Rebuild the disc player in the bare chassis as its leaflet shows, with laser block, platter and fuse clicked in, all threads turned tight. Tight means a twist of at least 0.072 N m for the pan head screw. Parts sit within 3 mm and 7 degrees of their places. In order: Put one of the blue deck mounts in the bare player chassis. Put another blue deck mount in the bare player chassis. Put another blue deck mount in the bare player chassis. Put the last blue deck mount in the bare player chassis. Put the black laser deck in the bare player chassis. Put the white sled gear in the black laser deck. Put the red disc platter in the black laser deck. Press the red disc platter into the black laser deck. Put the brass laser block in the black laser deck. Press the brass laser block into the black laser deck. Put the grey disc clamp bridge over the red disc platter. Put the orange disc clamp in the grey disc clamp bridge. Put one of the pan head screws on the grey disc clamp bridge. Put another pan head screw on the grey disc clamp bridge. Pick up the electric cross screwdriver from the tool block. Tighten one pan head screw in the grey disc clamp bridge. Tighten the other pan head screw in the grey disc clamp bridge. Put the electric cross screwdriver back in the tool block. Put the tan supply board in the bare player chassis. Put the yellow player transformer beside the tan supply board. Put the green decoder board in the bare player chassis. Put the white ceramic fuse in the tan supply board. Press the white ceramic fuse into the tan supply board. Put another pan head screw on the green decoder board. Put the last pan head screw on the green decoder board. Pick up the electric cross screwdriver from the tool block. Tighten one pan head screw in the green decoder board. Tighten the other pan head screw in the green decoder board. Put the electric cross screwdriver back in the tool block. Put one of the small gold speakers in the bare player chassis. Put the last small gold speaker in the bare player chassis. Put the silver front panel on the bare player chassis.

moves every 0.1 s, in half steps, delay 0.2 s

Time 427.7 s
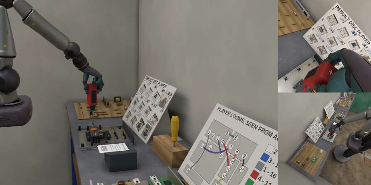C512 R443578626499600499580501560036t518520624i523572625m505571625r490544556l478541551e361470579

hold
hold
R499488497
R499482497
R499480497
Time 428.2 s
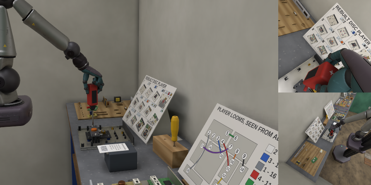C512 R443578626499600499580501560036t515521624i523571625m506572625r490544556l478541551e361470579

Rm499484494
hold
hold
hold
R498486499
